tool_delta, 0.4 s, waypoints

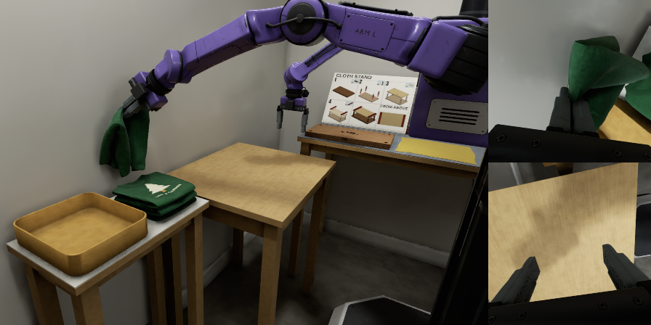R 204 279 1209, 1 100 0, 87 0 -50, 94. L -327 165 842, -77 61 20, 54 78 -31, 7. Base. Camera 1149, 1 34 94, 100 -4 0

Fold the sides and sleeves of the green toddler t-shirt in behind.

R500500500 L504511521503500501505 B500500500
